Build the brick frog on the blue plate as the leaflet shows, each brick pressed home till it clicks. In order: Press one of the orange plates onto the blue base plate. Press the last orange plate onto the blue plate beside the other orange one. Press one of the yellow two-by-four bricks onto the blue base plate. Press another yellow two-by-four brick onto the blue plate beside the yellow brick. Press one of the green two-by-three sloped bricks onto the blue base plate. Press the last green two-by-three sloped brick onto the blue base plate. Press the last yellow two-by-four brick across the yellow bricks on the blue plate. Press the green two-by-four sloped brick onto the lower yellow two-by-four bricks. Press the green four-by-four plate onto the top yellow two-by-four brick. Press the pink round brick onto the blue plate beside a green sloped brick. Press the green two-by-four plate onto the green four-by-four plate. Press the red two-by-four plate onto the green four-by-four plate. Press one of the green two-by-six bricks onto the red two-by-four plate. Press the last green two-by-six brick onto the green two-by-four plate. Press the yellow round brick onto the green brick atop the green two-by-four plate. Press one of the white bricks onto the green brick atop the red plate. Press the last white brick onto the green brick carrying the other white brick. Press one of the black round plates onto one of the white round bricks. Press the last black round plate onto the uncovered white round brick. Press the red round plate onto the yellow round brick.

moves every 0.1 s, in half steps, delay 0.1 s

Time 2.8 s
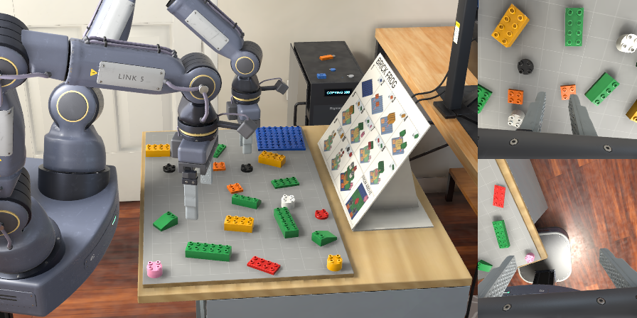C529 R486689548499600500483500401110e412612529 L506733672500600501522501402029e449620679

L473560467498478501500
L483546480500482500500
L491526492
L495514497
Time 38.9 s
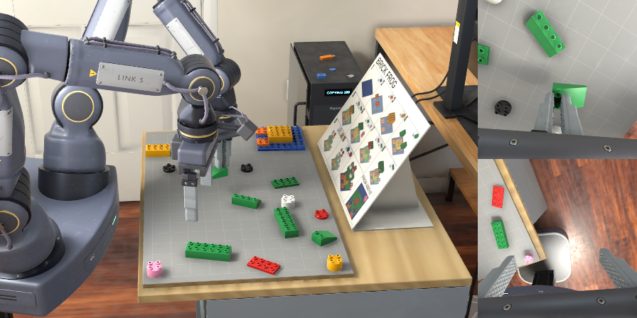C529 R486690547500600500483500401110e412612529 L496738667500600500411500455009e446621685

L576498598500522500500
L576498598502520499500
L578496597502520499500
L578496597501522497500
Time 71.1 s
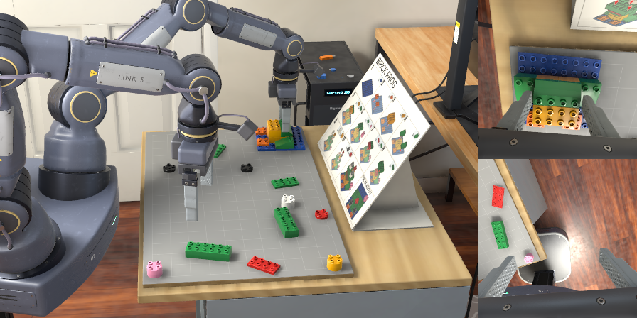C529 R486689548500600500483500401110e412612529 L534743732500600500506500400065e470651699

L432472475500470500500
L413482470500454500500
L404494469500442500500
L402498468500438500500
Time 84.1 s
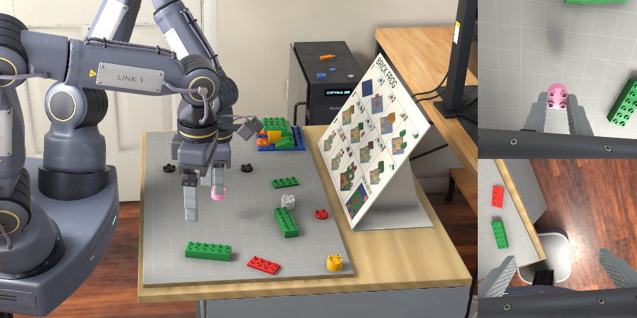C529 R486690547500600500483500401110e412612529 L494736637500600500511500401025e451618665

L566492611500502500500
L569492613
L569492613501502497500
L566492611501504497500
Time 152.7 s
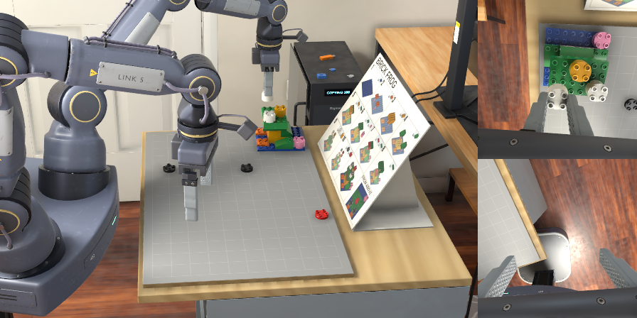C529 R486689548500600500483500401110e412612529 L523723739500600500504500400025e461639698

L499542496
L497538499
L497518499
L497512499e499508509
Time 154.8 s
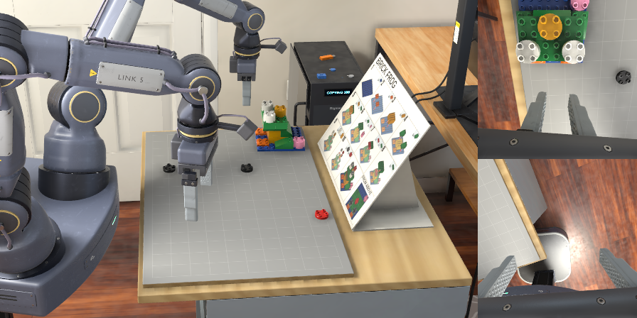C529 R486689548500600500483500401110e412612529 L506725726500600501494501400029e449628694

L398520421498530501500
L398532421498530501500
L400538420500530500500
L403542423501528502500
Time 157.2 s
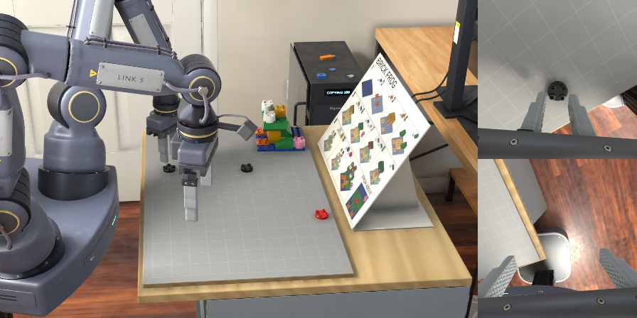C529 R486689547500600500483500401110e412612529 L459748689500600500444500417029e430616686

L496522501
L498518501
L497514499
L497508499
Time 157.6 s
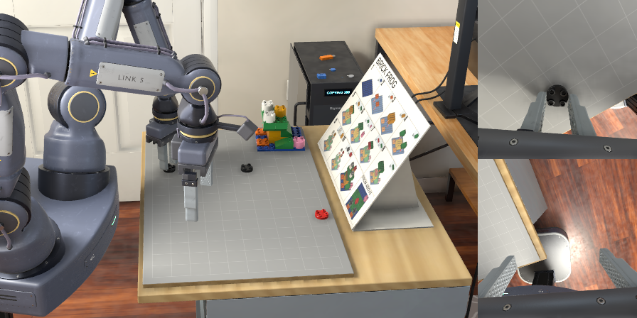C529 R486690548500600500483500401110e412612529 L459753689500600500444500417029e436619688

L497502499
hold
L500500500500500500471
hold
hold
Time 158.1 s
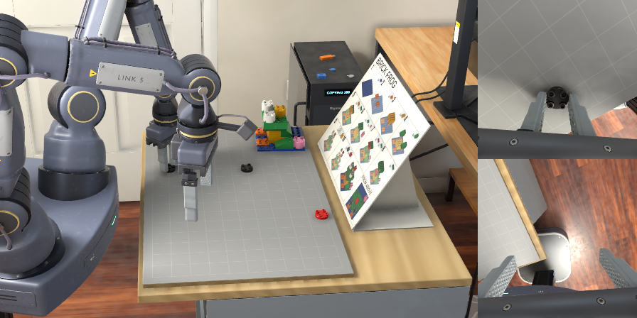C529 R486689548500600500483500401110e412612529 L459754689500600500444500417029e438620689

hold
hold
hold
L497496499
L497478499
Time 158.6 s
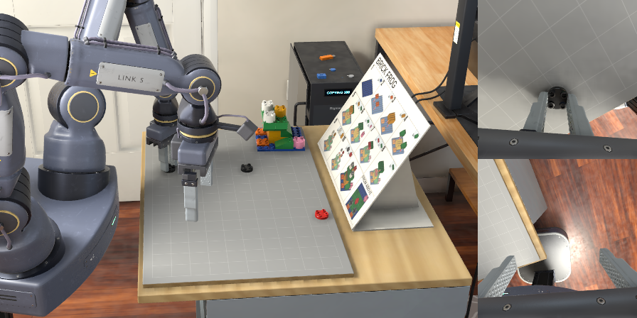C529 R486690548500600500483500401110e412612529 L459754689500600500444500417025e438620689

L501454504500498500500
L520436517500492500500
L542430533500488500500
L566436551500482500500
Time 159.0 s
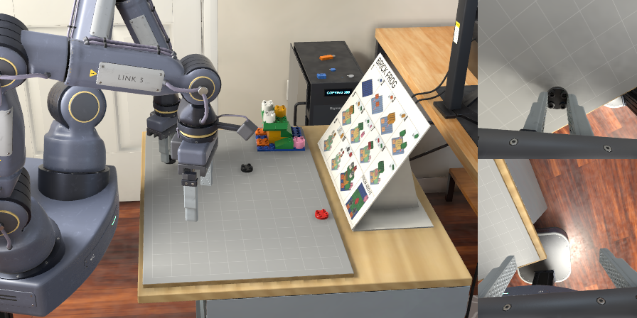C529 R486689547500600500483500401110e412612529 L460746691500600500446501416025e429616686

L580450563500478500500
L588458569500476500500
L587460569500474500500
L586460568500474500500
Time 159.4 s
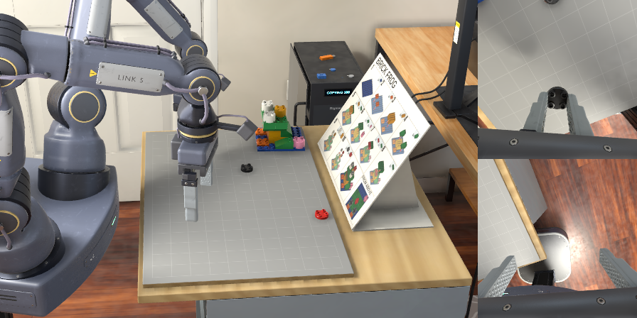C529 R486690548500600500483500401110e412612529 L476735703500600500459500409025e429616686

L584460568500476500500
L588462569502476499500
L589468571502476499500
L588478569501476497500
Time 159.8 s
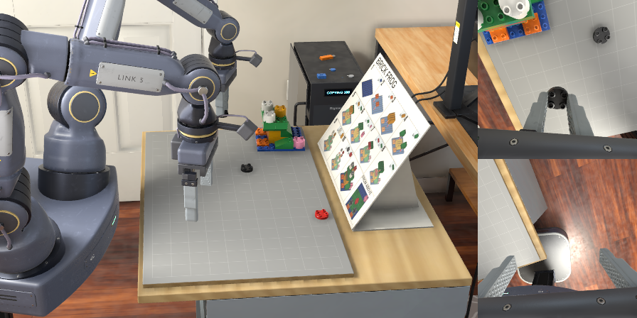C529 R486689548500600500483500401110e412612529 L495726717499600500476500403025e439621690

L589486571501474497500
L587492569502474499500
L578498562502476499500
L559510547501480497500
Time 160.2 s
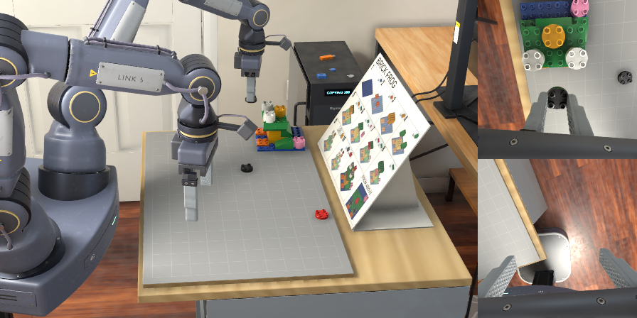C529 R486690548500600500483500401110e412612529 L513723732499600500494500400025e453631695

L536518529501486497500
L514514512501492497500
L503508503
hold
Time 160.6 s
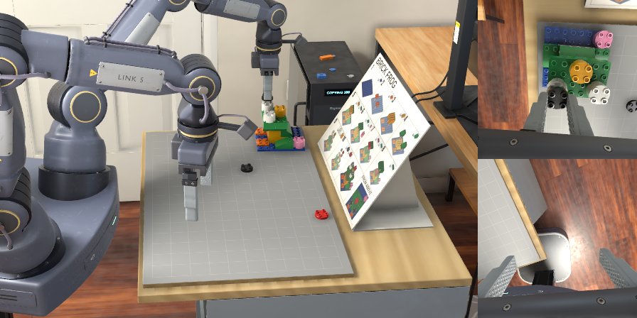C529 R486689548500600500483500401110e412612529 L522727739500600500505500400025e461640698

L500498500500500500500
hold
L497498499
hold
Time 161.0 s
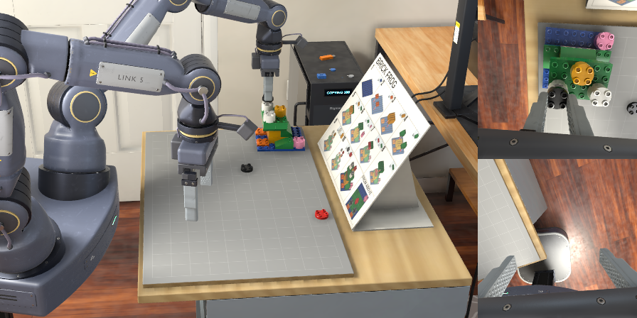C529 R486689548500600500483500401110e412612529 L523727739500600500505500400025e461641698

hold
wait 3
L499496496
hold
hold
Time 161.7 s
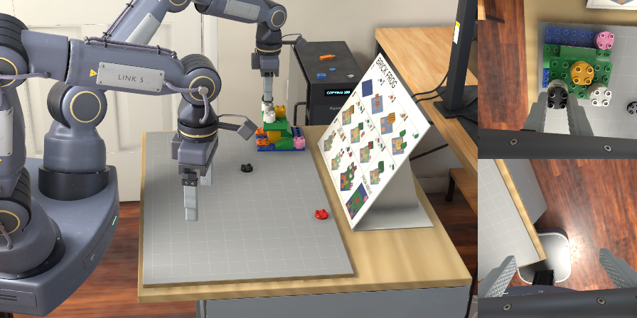C529 R486689548500600500483500401110e412612529 L522727739500600500505500400025e461640698

hold
L498502501
L498508501
L498510501
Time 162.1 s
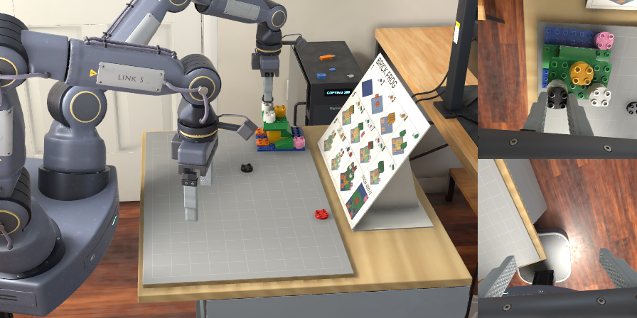C529 R486689548500600500483500401110e412612529 L522727739500600500505500400025e461640698

L497508499
L497512499
L497516499
L497516499
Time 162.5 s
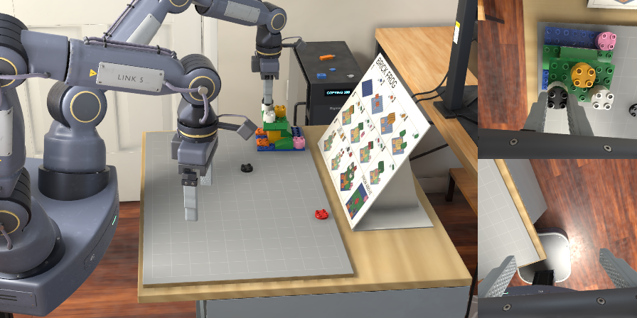C529 R486689548500600500483500401110e412612529 L523729739500600500505500400025e462641699

hold
hold
L497506499500500500510
L497500499500500500509
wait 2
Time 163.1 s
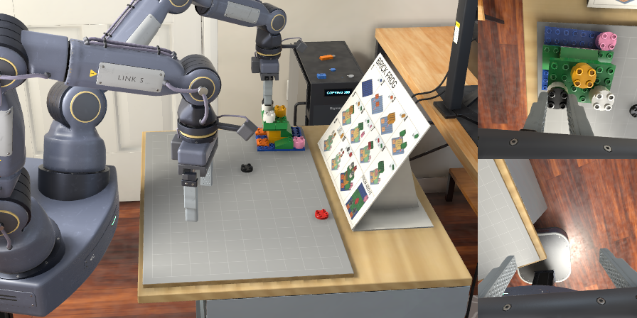C529 R486690548500600500483500401110e412612529 L523730739500600500505500400025e462641699

hold
L499494496
L497478490
L492464480500500500495
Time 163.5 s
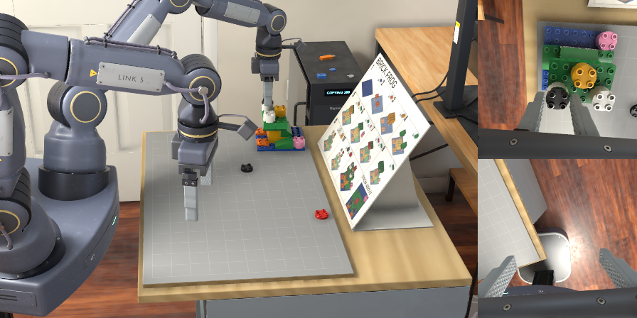C529 R486689548500600500483500401110e412612529 L522730739500600500505500400034e462641699

L482466449500498500500
L474474418
L470486398500496500500
L467494393500494500500
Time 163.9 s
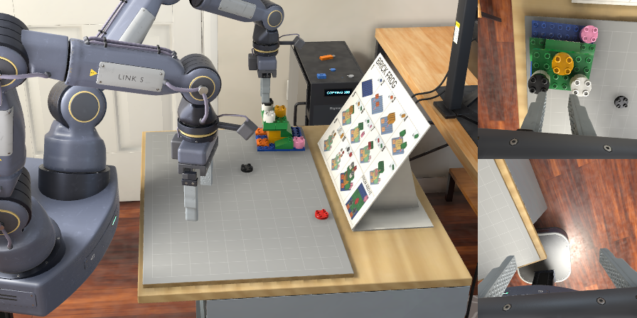C529 R486689548500600500483500401110e412612529 L520724729500600500506500400029e457633694

L466502391500494500500
L465508387500494500500
L469532399498494501500
L473558414498494501500
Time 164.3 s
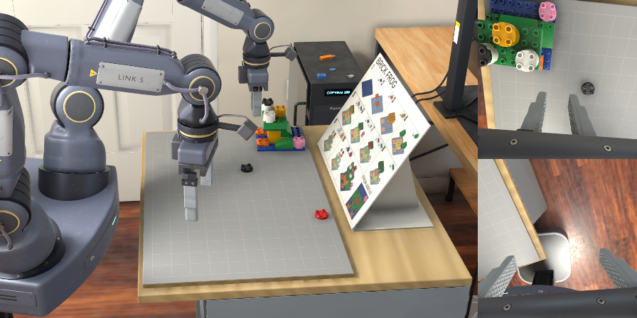C529 R486689548500600500483500401110e412612529 L513724707500600501510501401029e450624686

L480578437501494502500e527514498
L486582454500494500500e538522501
L489568472
L493552483498496501500
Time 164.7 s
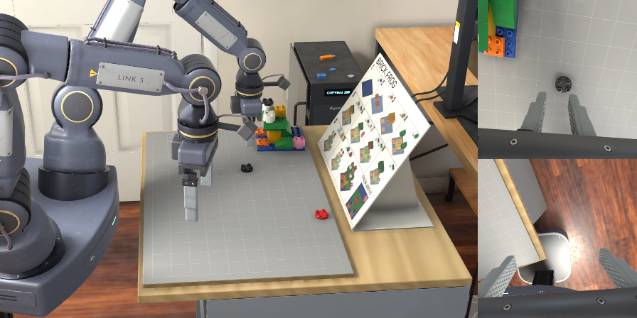C529 R486689548500600500483500401110e412612529 L509739693500600501515501401029e454625685

L496530493
L497514499
hold
hold
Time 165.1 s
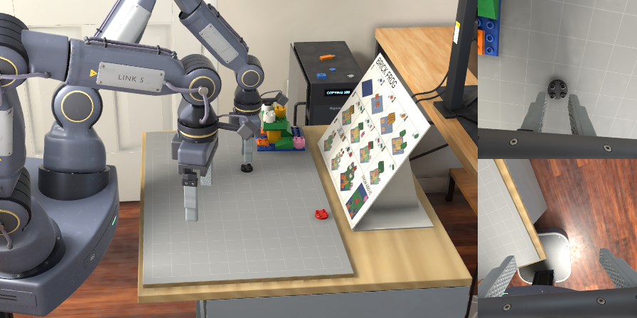C529 R486690548500600500483500401110e412612529 L508747691499600500516500401029e458628684

hold
L499510498501488497500
L499520498501480497500
L497524499500482500500
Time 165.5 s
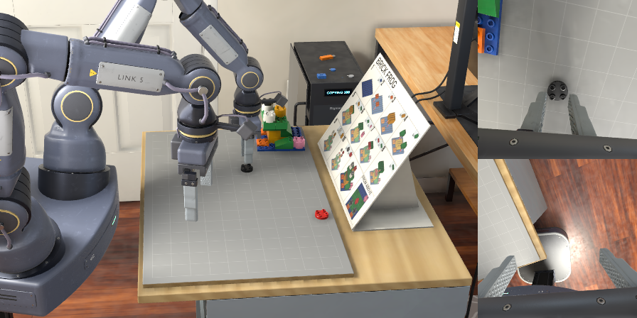C529 R486689548500600500483500401110e412612529 L508748690500600500522500402029e459629684

L498522501500490500500
L498518501
L497514499
L497508499
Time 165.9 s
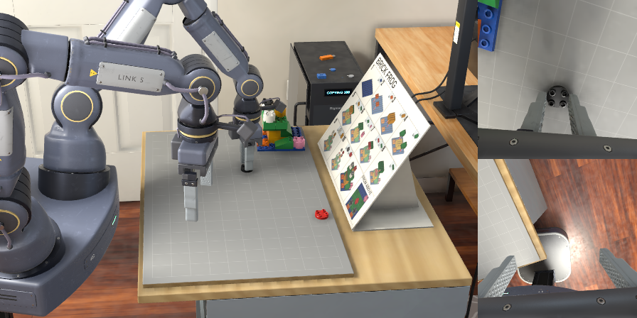C529 R486690548500600500483500401110e412612529 L509753690500600500528500404029e462631684

hold
L500498500500500500471
hold
hold
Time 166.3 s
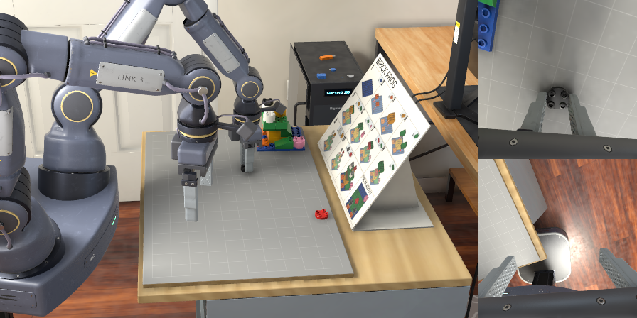C529 R486690548500600500483500401110e412612529 L509754690500600500528500404029e463632684

L497498499
hold
hold
L498494501
L498476501
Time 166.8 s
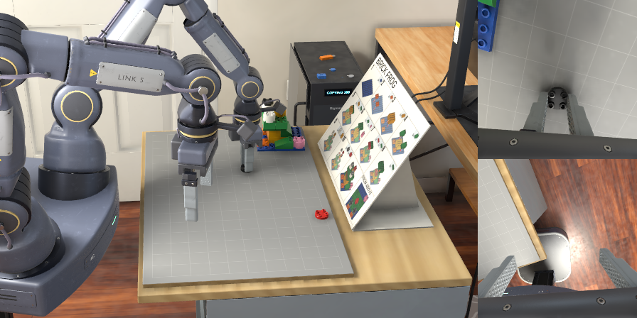C529 R486689548500600500483500401110e412612529 L509754690500600500528500404025e463632684

L499452503
L505426511500504500500
L512408526500508500500
L519404542500512500500
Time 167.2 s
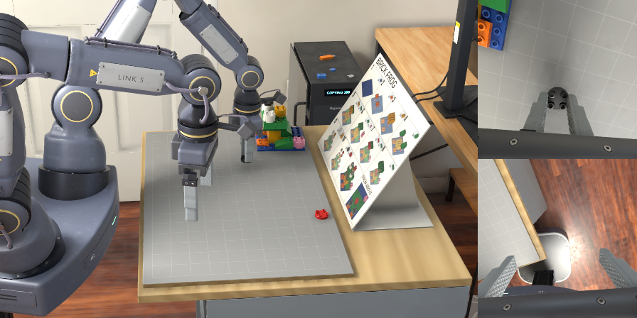C529 R486689548500600500483500401110e412612529 L509745692500600500527500404025e457627684

L524406557500514500500
L532418576500516500500
L537438587500516500500
L541466592500516500500
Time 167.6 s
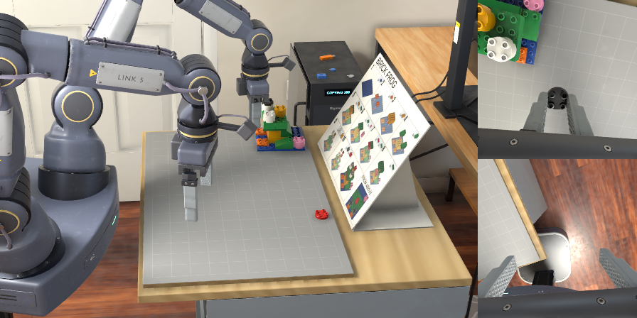C529 R486689547500600500483500401110e412612529 L514726703500600500518500402025e451624686

L541488590500514500500
L529508566502512499500
L518518545502510499500
L508516520
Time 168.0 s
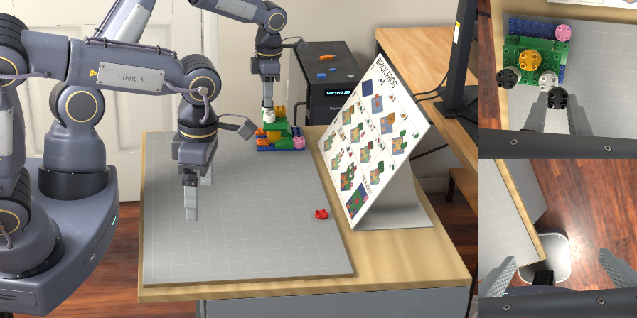C529 R486690548500600500483500401110e412612529 L522722720500600500507500400025e457631691

L502510506
hold
L497500497
hold
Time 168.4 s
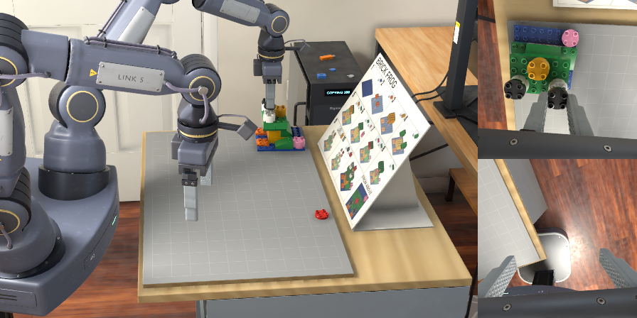C529 R486689548500600500483500401110e412612529 L523725723500600500505500400025e459634692

hold
L497510499
L497520499
L497520499
L500510500
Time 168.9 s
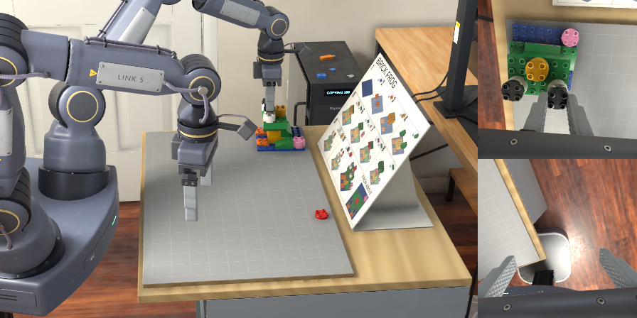C529 R486689548500600500483500401110e412612529 L523727723500600500505500400025e459634693

L497512499
L497516499
L497516499
hold
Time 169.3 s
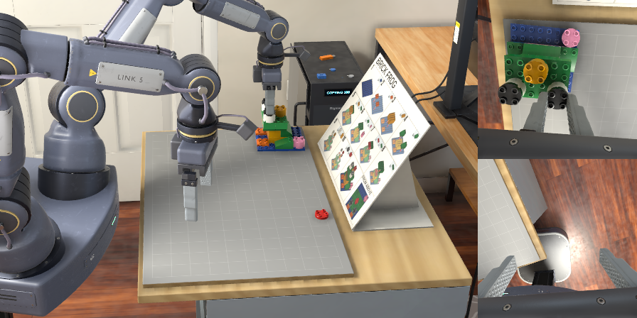C529 R486689547500600500483500401110e412612529 L523730723500600501505501400025e460635693

hold
L497506499500500500510
L497500499500500500509
hold
hold
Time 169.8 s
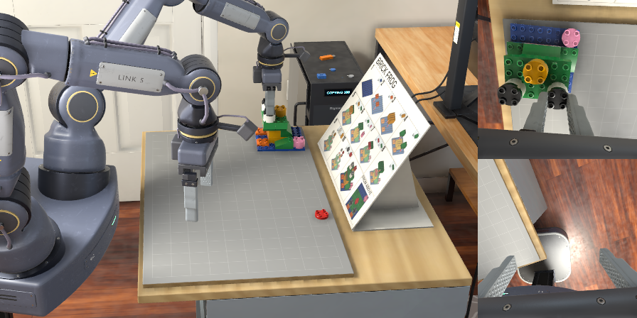C529 R486690548500600500483500401110e412612529 L523730723500600501505501400028e460635693

hold
L499498496
L501482489
L507466475500500500495
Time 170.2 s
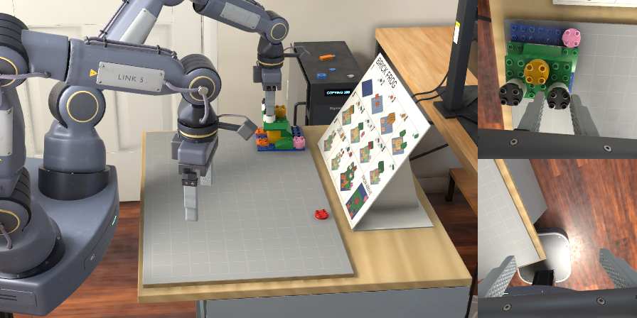C529 R486689548500600500483500401110e412612529 L523729723500600501505501400034e460635693

L516464443500498500500
L527476412500496500500
L533490391500494500500
L537498384500494500500
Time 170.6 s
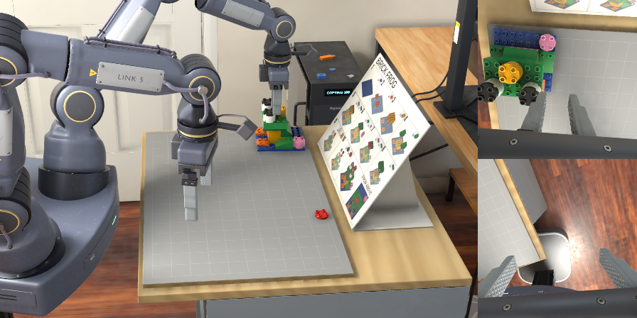C529 R486689548500600500483500401110e412612529 L528724710500600501507501400028e460632688

L536510380500494500500
L538520379499492498500
L536528386499492498500
L535534382498492501500
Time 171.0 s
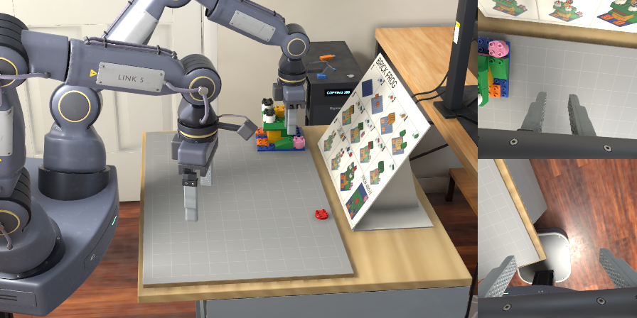C529 R486689548500600500483500401110e412612529 L536727685501600501512501401028e465631680

L536536386500494500500
L536536386500494500500
L536536386499494498500
L535534389499492498500
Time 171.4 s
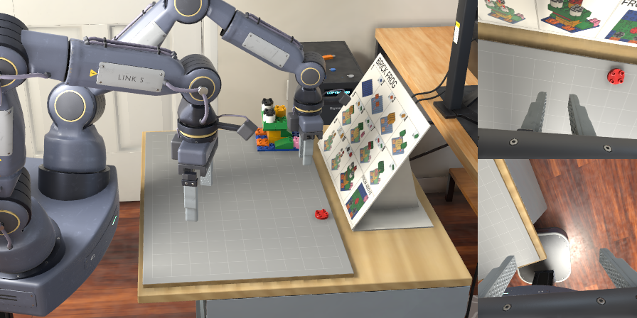C529 R486690547500600500483500401110e412612529 L544734662500600501517501401028e475637668

L533536391500492500500
L529536405500492500500
L521536433
L512534458499496498500
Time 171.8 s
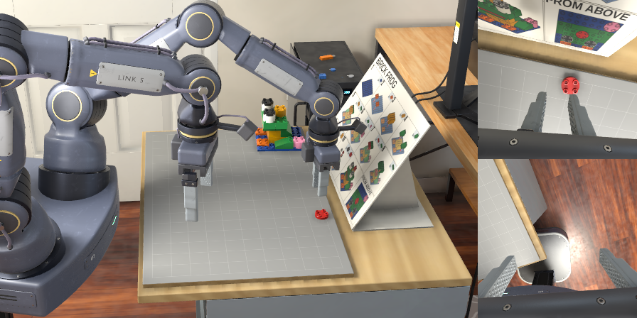C529 R486690547500600500483500401110e412612529 L551742640500600501523501403028e483645656

L505524482
L500512494
hold
hold
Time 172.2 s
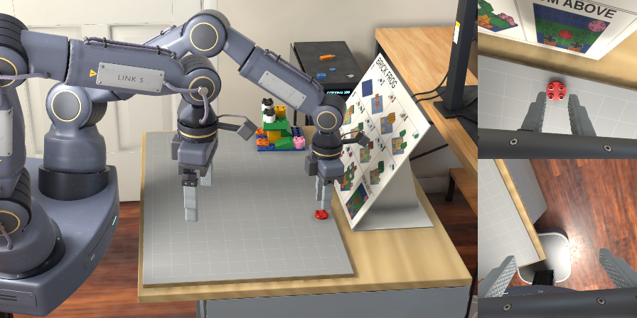C529 R486690547500600500483500401110e412612529 L552747637500600501524501403028e485649652

hold
hold
hold
L499500503
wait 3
L496510501498494501500
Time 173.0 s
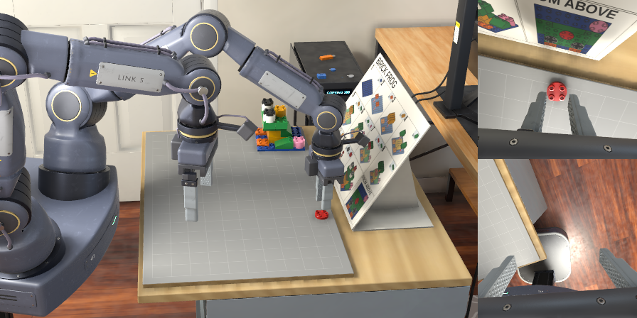C529 R486690547500600500483500401110e412612529 L552747637500600501524501403028e485649652

L494520502498488501500
L494526502500488500500
L496522499
L497516499500498500500
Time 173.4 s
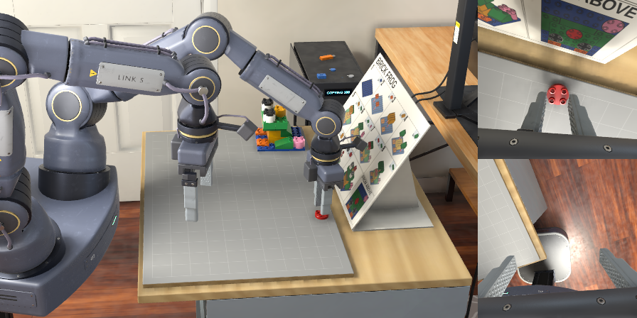C529 R486690547500600500483500401110e412612529 L552751637500600500530500405028e486651652

L498514501500500500471
L498508501
hold
hold
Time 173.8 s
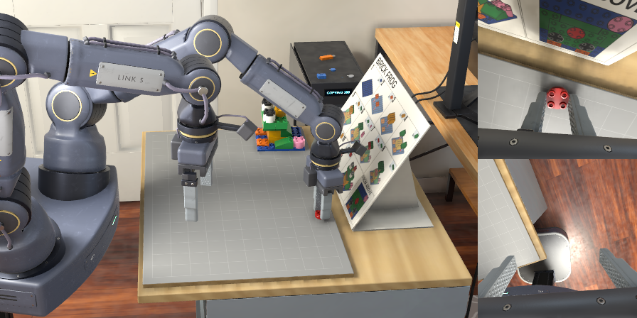C529 R486689547500600500483500401110e412612529 L552754637500600500530500405028e487652652

hold
hold
L498496501
L498476501
L497452505
